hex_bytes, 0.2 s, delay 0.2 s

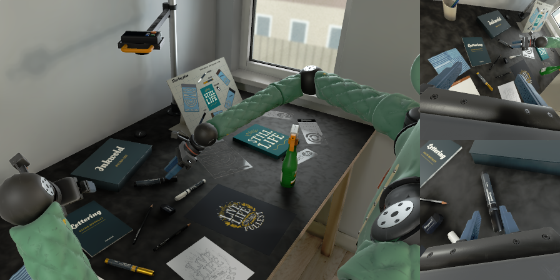R -148 831 1193, -67 73 -12, -18 0 98, 40. L -315 536 668, -4 62 79, 92 -28 27, 110. Base. Camera 882, 1 50 87, 100 -1 0

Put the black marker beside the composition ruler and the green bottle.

7D281887D8177F77EBA2D800800800800800800000800800800
